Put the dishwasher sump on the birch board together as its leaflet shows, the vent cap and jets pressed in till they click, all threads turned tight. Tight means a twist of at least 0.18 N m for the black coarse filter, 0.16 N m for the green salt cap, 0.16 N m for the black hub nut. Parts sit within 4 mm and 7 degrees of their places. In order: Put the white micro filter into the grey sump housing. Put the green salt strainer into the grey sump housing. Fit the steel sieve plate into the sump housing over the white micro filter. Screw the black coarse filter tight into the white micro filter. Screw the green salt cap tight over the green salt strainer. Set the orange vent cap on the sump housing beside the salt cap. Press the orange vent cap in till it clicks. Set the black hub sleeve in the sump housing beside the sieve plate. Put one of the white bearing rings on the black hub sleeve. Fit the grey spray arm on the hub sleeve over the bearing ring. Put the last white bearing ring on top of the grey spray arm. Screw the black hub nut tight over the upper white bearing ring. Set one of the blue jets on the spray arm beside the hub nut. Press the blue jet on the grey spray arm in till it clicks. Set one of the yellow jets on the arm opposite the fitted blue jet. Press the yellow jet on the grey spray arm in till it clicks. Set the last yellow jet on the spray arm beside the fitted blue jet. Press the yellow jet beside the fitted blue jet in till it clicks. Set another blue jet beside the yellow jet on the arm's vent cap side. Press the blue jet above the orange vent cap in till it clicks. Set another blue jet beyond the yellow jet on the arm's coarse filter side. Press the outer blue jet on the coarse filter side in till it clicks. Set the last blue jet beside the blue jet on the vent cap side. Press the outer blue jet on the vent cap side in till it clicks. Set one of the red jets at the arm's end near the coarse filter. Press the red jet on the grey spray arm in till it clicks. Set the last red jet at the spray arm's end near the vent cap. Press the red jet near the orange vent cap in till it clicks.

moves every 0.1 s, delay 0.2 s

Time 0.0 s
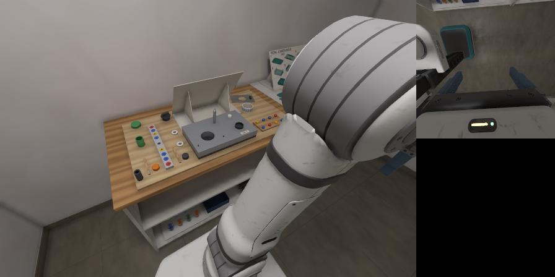C544 R618585316499600500588501548110e532518284

hold
B498500496
B494500486
B487500469
R501500498 B481501451
B476501434
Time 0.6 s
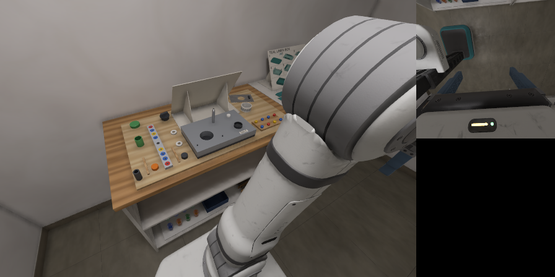C544 R618585316499600500588501548110e532518284

R501500499 B472502420
B469503408
B467504400
R500500499 B467506397
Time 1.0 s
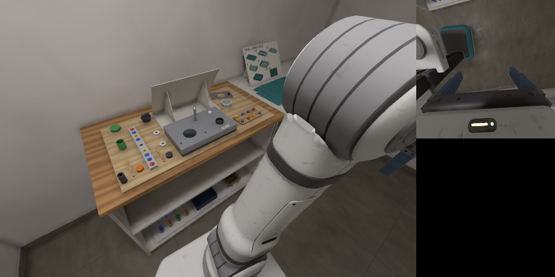C544 R618585316499600500588501548110e532518284

B468507400
B471509408
B475510422
B479513443
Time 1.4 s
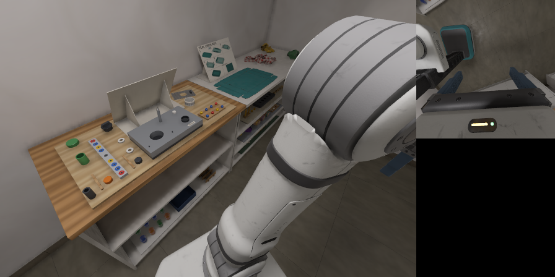C544 R618585316499600500588501548110e532518284

R498500501 B484515465
B490517484
R499500503 B496518497
R499500502 B503518499
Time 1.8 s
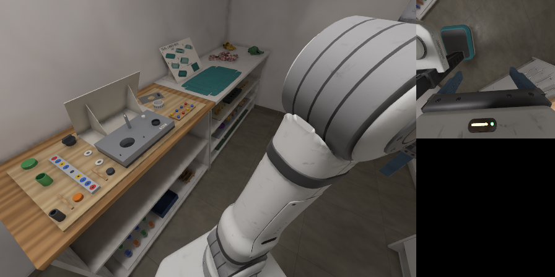C543 R618585316499600500588501548110e531518285

B513518493
B523517479
B531515466
B538514457
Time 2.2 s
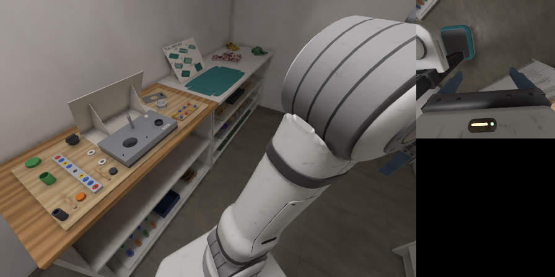C543 R618585316499600500588501548110e532518283

B544512448
R500500501 B549511441
B552510437
B552508435
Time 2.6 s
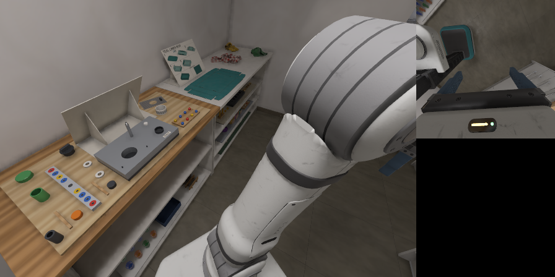C544 R618585316499600500588501548110e532518284

R500500500 B551507434
B549505434
B544504436
B537504440
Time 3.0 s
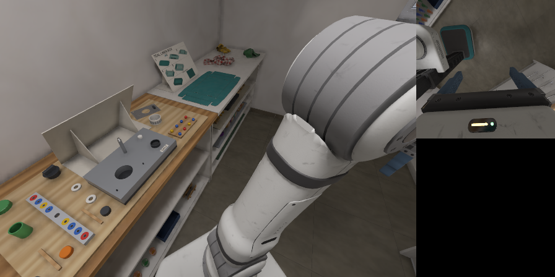C544 R618585316499600500588501548110e533518282

B530503444
R501500499 B521502450
B511502458
B504501472
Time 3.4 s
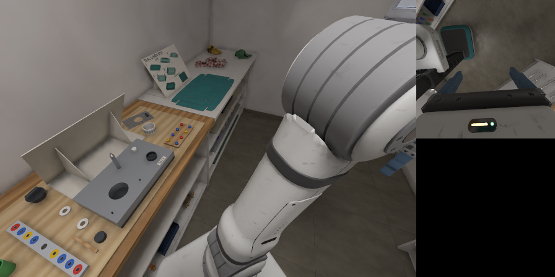C544 R618585316499600500588501548110e532518283

R500500499 B503500491
B506500511
B510501530
R499499502 B514501548
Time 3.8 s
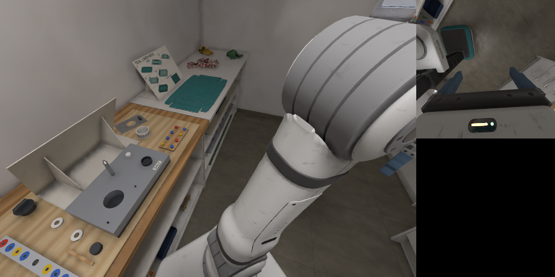C544 R618585316499600500588501548110e532518284

R500500502 B517501564
B519500575
R498500501 B520499584
B522499593
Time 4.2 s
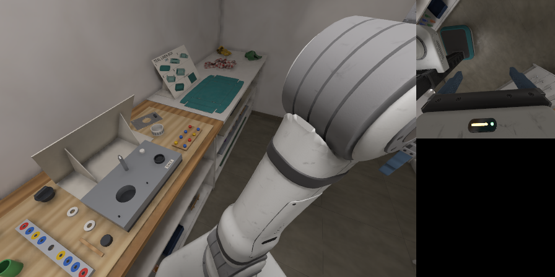C544 R618585317499600500588501548110e533518283

B524500603
R497499502 B523498604
B521496607
B521499607
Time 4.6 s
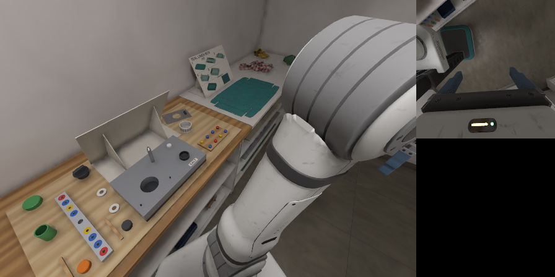C544 R618585317499600500588501548110e533518284

B520499604
B516496597
B515498588
B514500575
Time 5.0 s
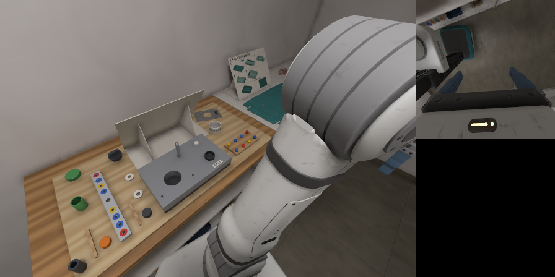C544 R618585317500600500588501548110e533518283

B510497560
R505502498 B507497546
R503501498 B504499530
hold
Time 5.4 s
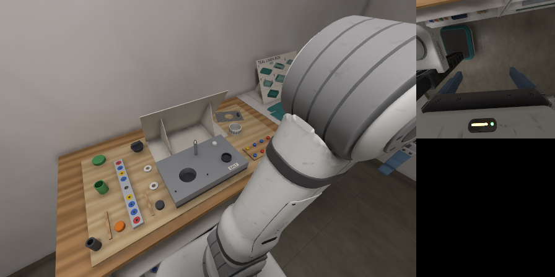C544 R617586317499600500588501548110e531518284

hold
R502501499
hold
hold
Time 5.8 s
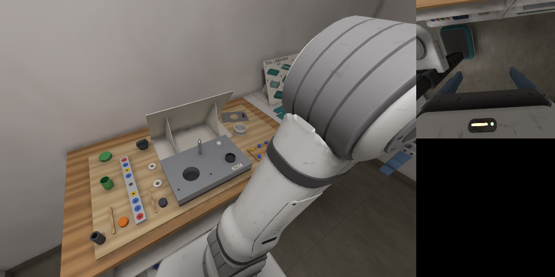C544 R618585317499600500588501548110e532518285

hold
hold
hold
hold
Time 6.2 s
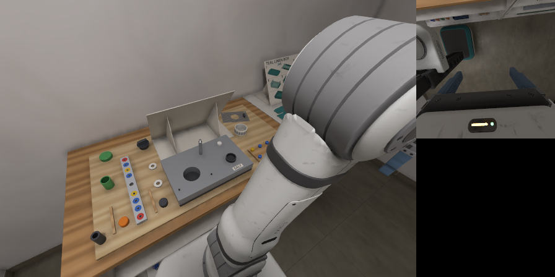C544 R618585317499600500588501548110e532518284

R494506511500501500460 B500500500
R486512523500503500460
R479517535500504500460
R476520541500505500460
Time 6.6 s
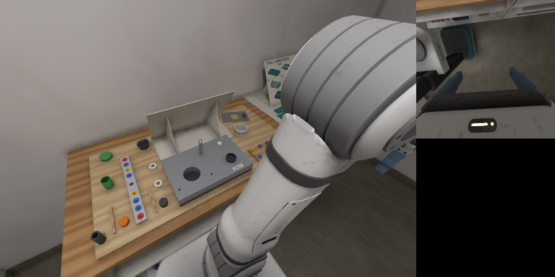C544 R615588321499600500589501546106e531518285

R474521543501505500460
R474522544501505500460
R474522544501506500460
R474522544500506500462
